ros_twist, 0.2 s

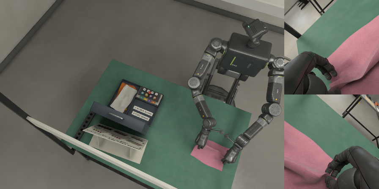R 674 -78 860, 1 1 -100, 100 -5 1, 1, tips 16 41 122, 23 57 124, 6 57 123, -11 43 56, -22 42 51. L 695 117 826, 2 -2 -100, -98 21 -2, 26, tips 15 -26 124, 23 -67 125, 6 -67 125, -10 -40 66, -22 -39 59. Base. Camera 1227 -305 2564, -41 -18 -90, -38 93 -1

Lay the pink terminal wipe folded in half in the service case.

right_twist: {linear: {x: 0.000, y: 0.000, z: 0.000}, angular: {x: 0.00, y: 0.00, z: 0.00}}
right_gripper: {position: 0.000}
right_thumb: {thumb_x: 0.000, thumb_y: 0.000, thumb_z: 0.000}
right_index: {index_x: 0.000, index_y: 0.000, index_z: 0.000}
right_middle: {middle_x: 0.000, middle_y: 0.000, middle_z: 0.000}
right_ring: {ring_x: 0.000, ring_y: 0.000, ring_z: 0.000}
right_little: {little_x: 0.000, little_y: 0.000, little_z: 0.000}
left_twist: {linear: {x: -0.004, y: -0.001, z: -0.007}, angular: {x: 0.00, y: 0.00, z: 0.00}}
left_gripper: {position: 0.017}
left_thumb: {thumb_x: 0.000, thumb_y: -0.015, thumb_z: 0.000}
left_index: {index_x: 0.000, index_y: 0.022, index_z: 0.000}
left_middle: {middle_x: 0.000, middle_y: 0.023, middle_z: 0.001}
left_ring: {ring_x: 0.000, ring_y: 0.000, ring_z: 0.000}
left_little: {little_x: 0.000, little_y: 0.000, little_z: 0.000}
cmd_vel: {linear: {x: 0.000, y: 0.000}, angular: {z: 0.00}}
